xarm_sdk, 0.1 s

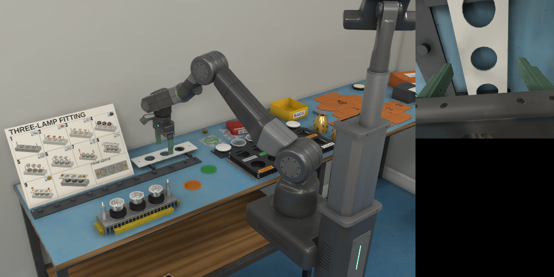R 711 142 54, 0 0 -100, 100 -1 0, 98. Base. Camera -808 946 975, 74 -50 -46, -56 -83 -1
arm.set_servo_cartesian([710.7, 142.2, 53.9, 179.9, 0.1, 89.4])
arm.set_gripper_position(757)
base.move(0.0, 0.0, 0.0)

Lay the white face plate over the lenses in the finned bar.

arm.set_servo_cartesian([710.8, 142.1, 48.5, 179.9, 0.1, 89.4])
base.move(-0.1, -0.1, 0.0)
